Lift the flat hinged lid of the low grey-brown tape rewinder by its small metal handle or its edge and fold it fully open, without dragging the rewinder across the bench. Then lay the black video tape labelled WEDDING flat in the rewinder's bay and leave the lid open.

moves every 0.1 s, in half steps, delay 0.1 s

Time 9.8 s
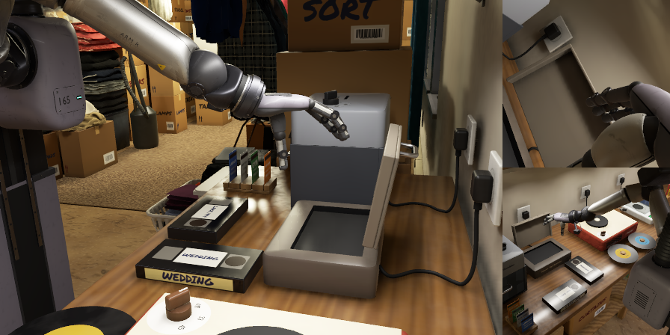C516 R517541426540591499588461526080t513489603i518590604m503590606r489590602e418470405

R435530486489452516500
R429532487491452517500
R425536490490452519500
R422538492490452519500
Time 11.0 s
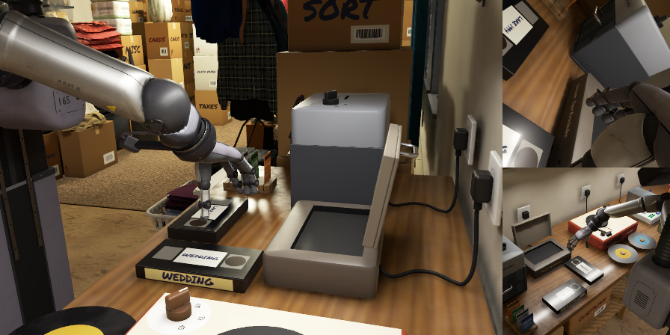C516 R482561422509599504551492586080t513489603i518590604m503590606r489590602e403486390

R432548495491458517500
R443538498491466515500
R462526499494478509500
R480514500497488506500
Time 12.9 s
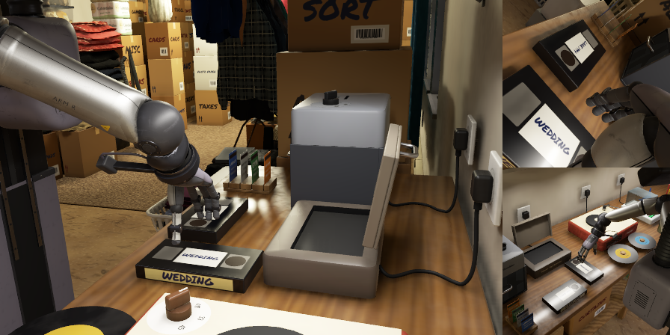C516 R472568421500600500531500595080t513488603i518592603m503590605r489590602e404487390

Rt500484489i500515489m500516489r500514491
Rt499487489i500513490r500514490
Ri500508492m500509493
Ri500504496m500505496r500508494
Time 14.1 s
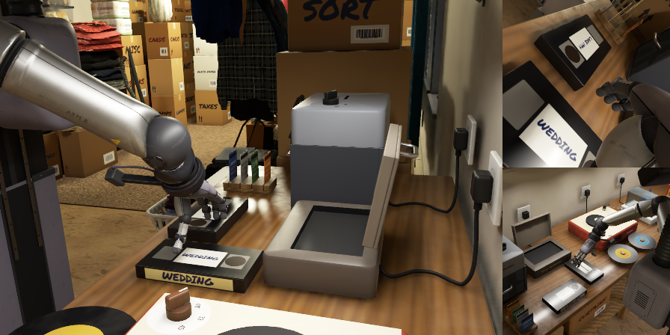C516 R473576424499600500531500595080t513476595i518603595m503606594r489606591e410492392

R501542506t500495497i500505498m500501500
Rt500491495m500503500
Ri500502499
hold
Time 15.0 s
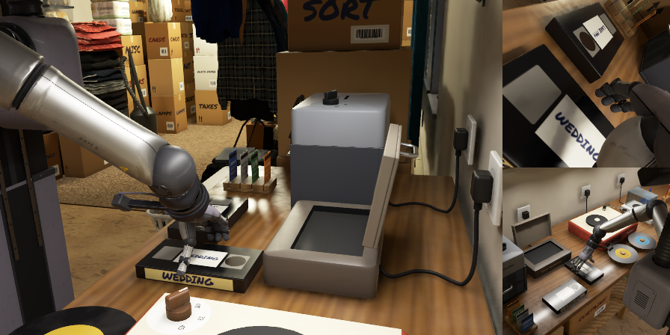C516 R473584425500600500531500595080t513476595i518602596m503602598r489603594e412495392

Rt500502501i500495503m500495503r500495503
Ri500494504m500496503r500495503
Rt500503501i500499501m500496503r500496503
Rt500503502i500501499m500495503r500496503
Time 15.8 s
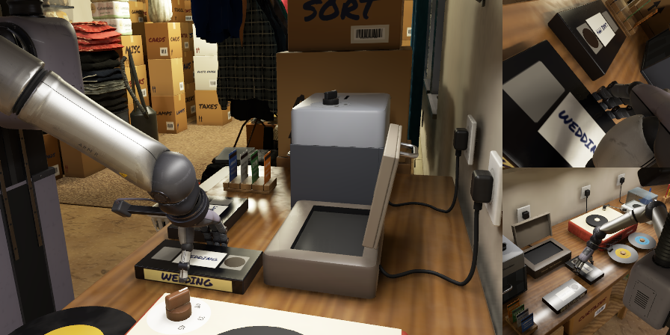C516 R474585425500600501531499595080t513479598i518597599m503594603r489594601e412496392

R500484502t500523506i500487504m500494501r500495501
R500466502t500521506m500494501
R502438502t499522505i500486504m500492502r500496501
R501418504500504500500t498521505m500491502
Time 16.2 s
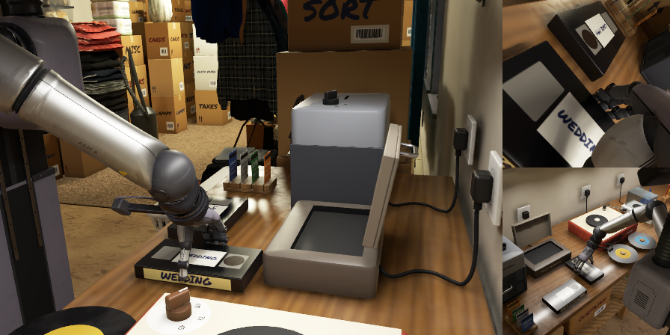C516 R474583425500600501531499595080t514483599i518595601m503594603r489594600e411494392

R507406505500512500500
R515410507500522500500r501496501
R525430509500532500500
R530454512500540502500
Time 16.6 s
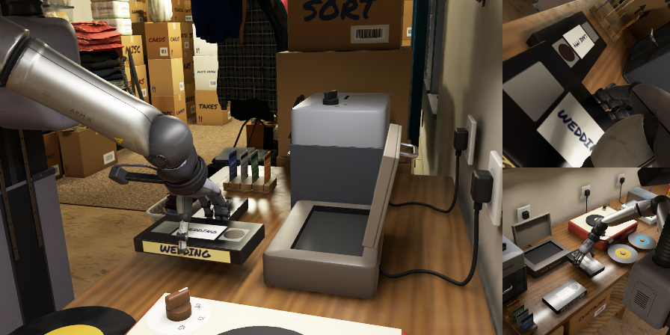C516 R475570425500600500537499593080t513483600i518595601m503594603r489594600e407486392

R534472512500546502500
R536482513500550500500
R536488513500552500500t497520505m501491502
R536490513500552500500
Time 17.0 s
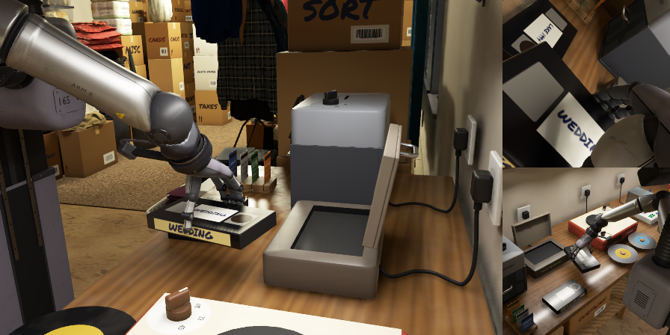C516 R480566427500600500559500581080t513483600i518595601m503594603r490594600e409481394

R538492513500552500500
R538492513498552500500
R540492514498552500500
R540494514498552500500
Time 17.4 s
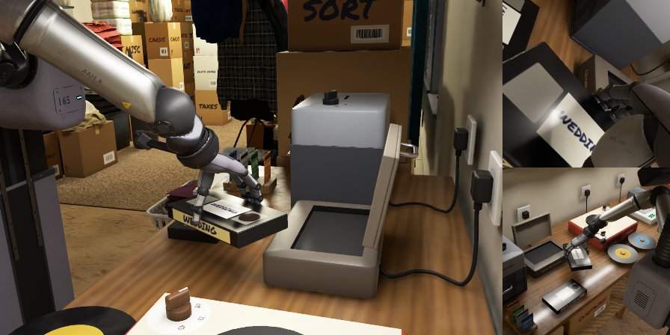C516 R486565429499600500579500562080t512482600i518594601m504594603r490594600e414474400

R540496514500552500500
R542496514500554498500t500520505
R542496514500554498500
R544498514498554498500
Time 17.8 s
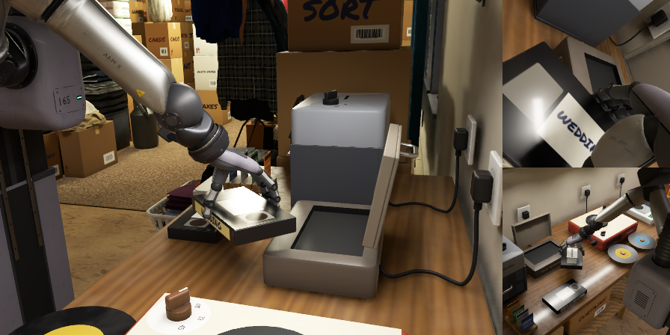C516 R493565430499600501593500537080t512482600i518594601m504594603r490594600e422467410

R546498515498554500500
R548500515498554500500
R550500517500554500500
R550502517500554500500
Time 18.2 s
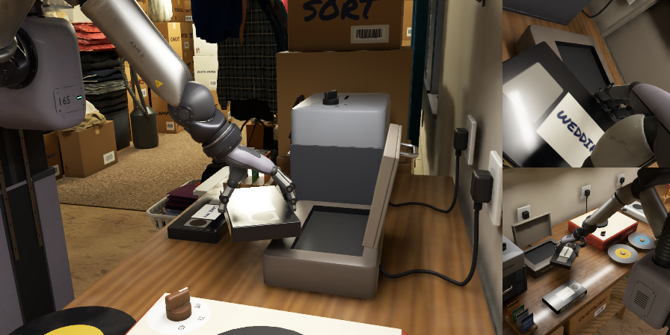C516 R500565432499600500600501509080t513482600i518594601m504594603r490594600e431463426

R550504515498552500500
R548506515498550500500
R542504514498544500500
R534502514500536500500
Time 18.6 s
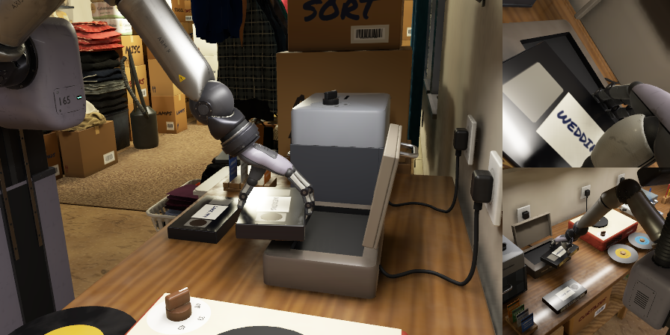C516 R508566434499600500598501482080t513482600i518594601m504594603r490594600e439465445

R522500510t499519505i498486505
R511498506500512498500
hold
hold
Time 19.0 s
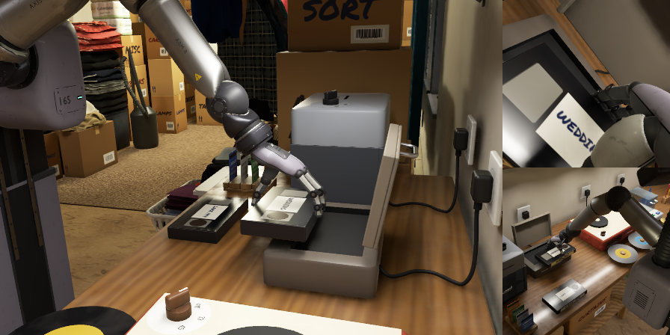C516 R511567435499600501595501469080t513482600i518595601m504594603r490594600e441467453

R498496502498500500500
hold
hold
hold
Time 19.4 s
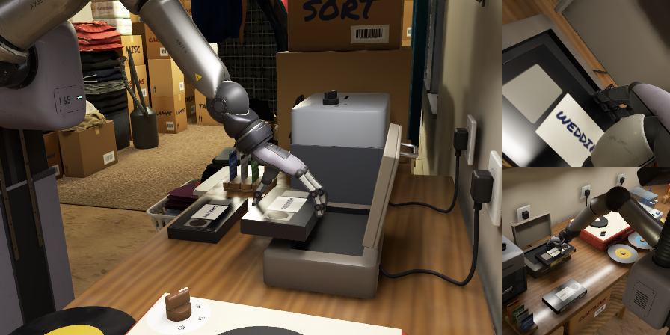C516 R511567435500600500595500469080t513482600i518595601m504593603r490594600e441467453

hold
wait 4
R521498498504500499500
R543498496507498497500
R574500494509498496500
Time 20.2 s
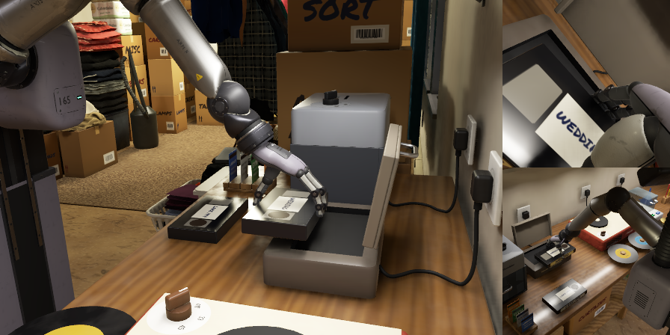C516 R514566435500600501595500469080t513482600i518595601m504593603r490594600e442468452

R591502492509498496500
R593506493
R580512495
R555516498
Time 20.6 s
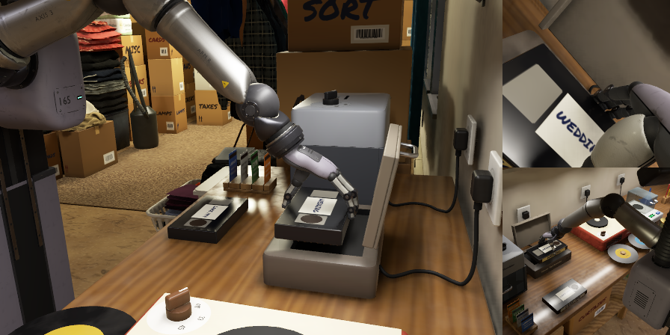C516 R528568434502600505595500470080t513482600i518595601m504593603r490594600e446479450

R531520500
R512522500
R504524503
R500522502t499518504i500485504r500496501
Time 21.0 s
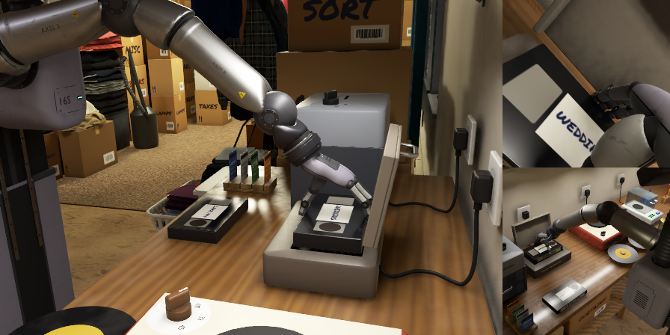C516 R532572434502600506595500470080t513482600i518595601m504593603r490594600e448485450

R500518502
hold
hold
hold
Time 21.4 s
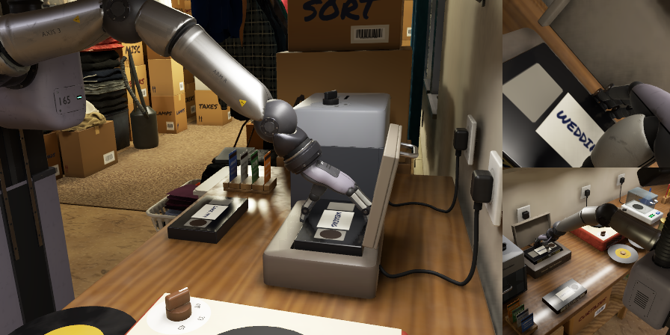C516 R532574434503600505595499470080t513483600i518595601m504594603r490594600e449487449

hold
R498504502t499508503i500493503m500495501r500498501
Rt499500500i500500501m500500501r500500501
R495502503502500502500t499499499i500501499m500502499r500502499
Rt501498499i500502498m500503498r500503498
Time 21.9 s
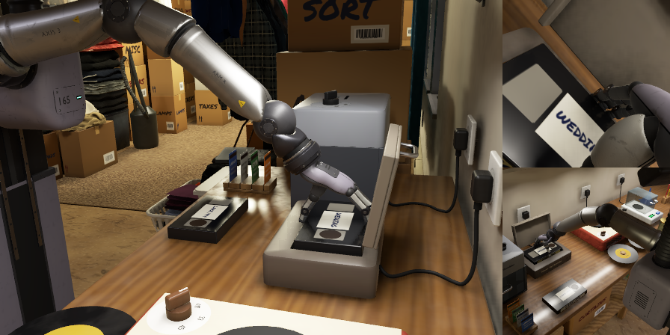C516 R531574434503600505595498470080t513481599i518597601m504595603r490595600e449487450

R495490503t504496498i500503497m500504497r500504497
R493476503t501497498i500502497
R482452507499500496500t498498498i500503496r500502498
R472430509494500489500t498500500i500503497m500503499r500502498
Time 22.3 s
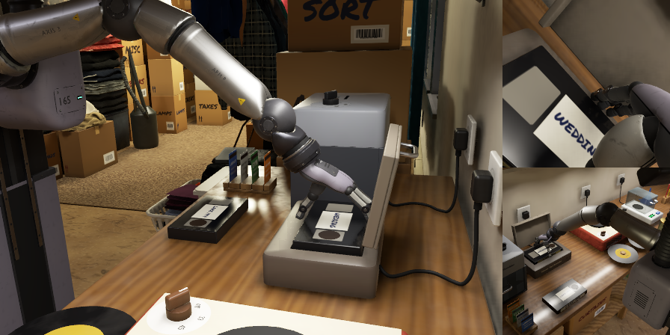C516 R531572434502600506595499470080t514478597i518598599m504599600r490599597e448484450

R450412517491502482500i500502499m500502499
R430404524488502477500t500501501
R411406528486502475500
R398414532486502475500i500499500
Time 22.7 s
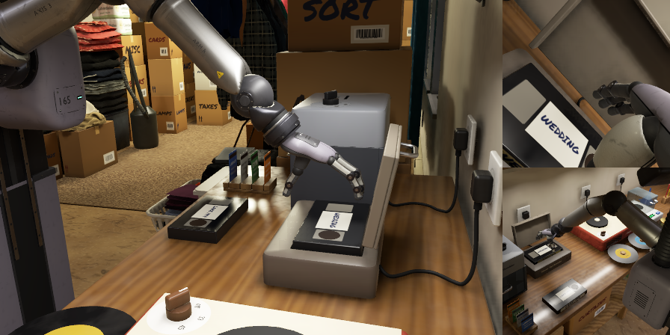C516 R523558437514599500594487469080t513478598i518601598m504601599r490600596e441467453

R388428534486502477500e424400528
R386442536488502479500e425414519
R395458531489500482500e434432504
R410472526492500486500e448450494
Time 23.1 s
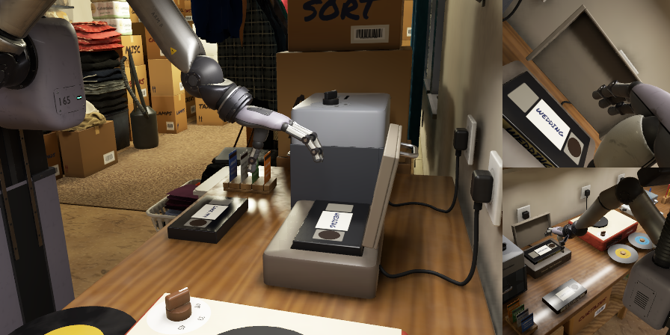C516 R507548442526596493592473470080t513479598i518600598m504601599r490600596e430452457

R438484517496500491500e467470492
Re483484493
hold
hold
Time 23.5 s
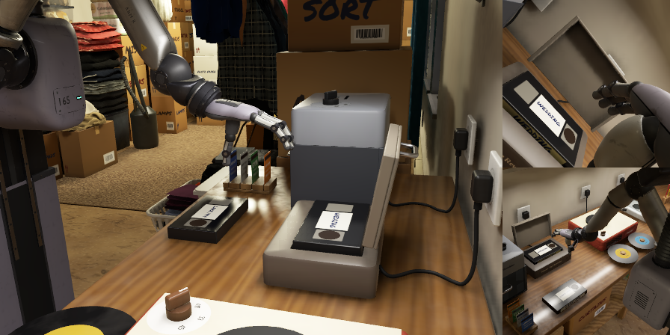C516 R499546444530595491590469471080t513479598i518600598m504601599r490600596e425449456

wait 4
R502500500
hold
hold
hold
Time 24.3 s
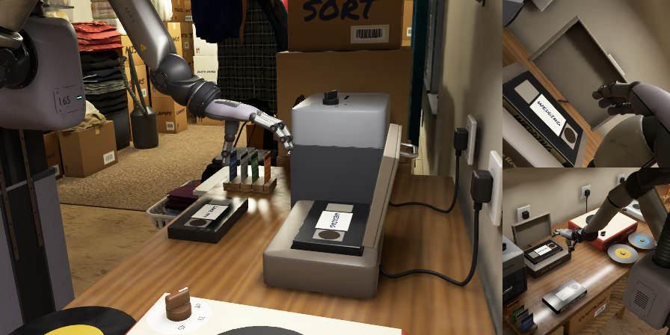C516 R499546443529595491591469471080t513479598i518600598m504601599r490600596e426449455

hold
hold
hold
hold
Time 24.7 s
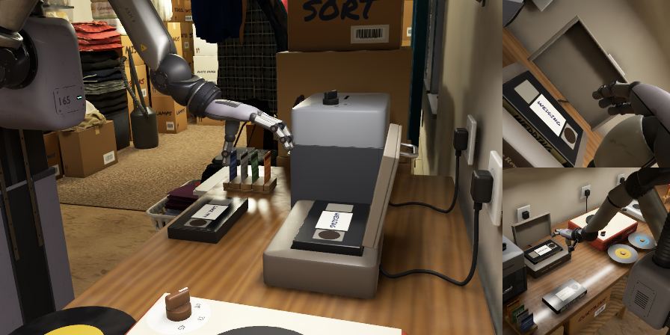C516 R499546443529595491591469471080t513479598i518600598m504601599r490600596e426449455

hold
hold
hold
hold
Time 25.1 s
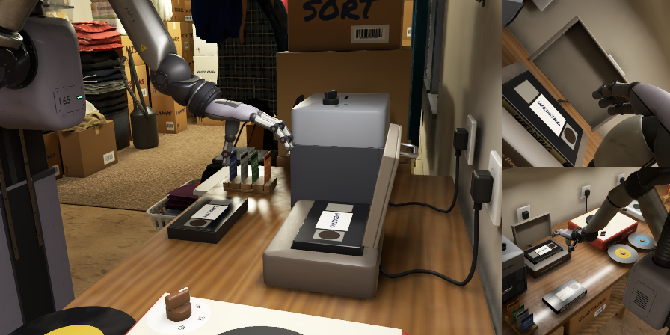C516 R499546443529595491591469471080t513479598i518600598m504601599r490600596e426449455

done
